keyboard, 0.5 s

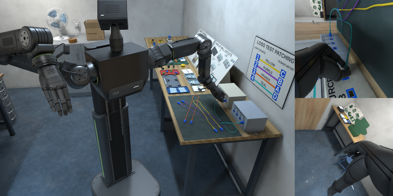R -259 353 559, 0 100 0, 57 0 -82, 81, tips 13 -10 103, 18 89 104, 3 90 105, -11 90 102, -24 88 86. L 501 788 1255, 70 71 3, -6 2 100, 0, tips 13 -31 104, 14 -42 105, 5 -38 52, -9 -35 48, -18 -34 43. Base. Camera 836, -1 52 86, 100 1 0

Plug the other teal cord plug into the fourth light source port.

R> a1 L> d1 r1 thumb -1 16 6 index -3 -14 6 little 0 -1 0
